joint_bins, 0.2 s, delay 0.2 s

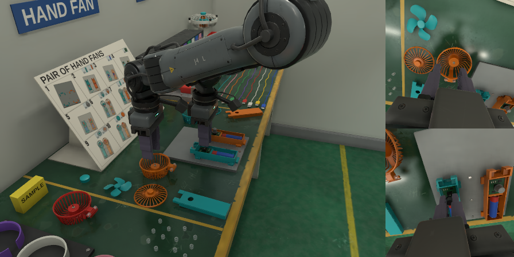R joints -11 4 -62 79 21 -69 43, 146 39 63, 0 0 -100, -1 -100 0, 11. L joints -20 9 -21 94 -2 -72 27, 259 158 82, 0 0 -100, 5 -100 0, 36. Torso joints 717. Base. Camera -68 736 524, 29 -81 -50, -94 -33 -2

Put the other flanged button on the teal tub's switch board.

128 126 130 123 126 132 128 17 128 128 128 128 128 128 128 97 128 128 128 128
